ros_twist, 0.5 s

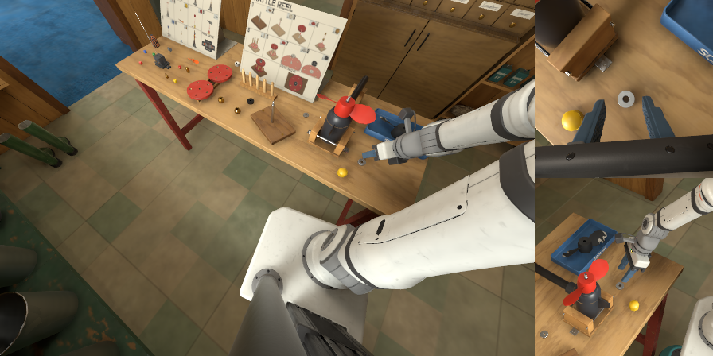R 431 -46 80, 35 23 -91, 55 -84 0, 45. Camera -19 172 602, 40 16 -90, 36 -93 0

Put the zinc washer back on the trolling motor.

twist: {linear: {x: -0.002, y: -0.002, z: -0.043}, angular: {x: 0.00, y: 0.02, z: -0.03}}
gripper: {position: 0.045}
